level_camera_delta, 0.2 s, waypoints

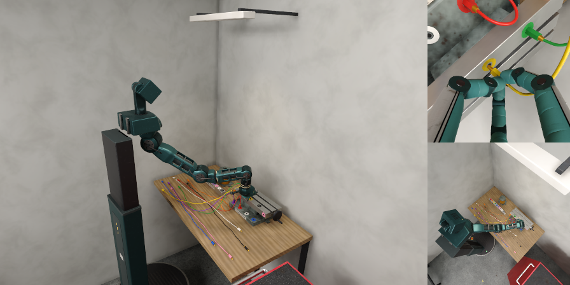R 251 951 1475, 32 72 62, 34 -69 63, 0, tips 0 1 144, 10 6 150, -9 5 150. Base. Camera 1940, 1 37 93, 100 -2 0

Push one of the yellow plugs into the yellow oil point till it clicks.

R501500499506500496543t500519483i461478459m539477457 B500500500
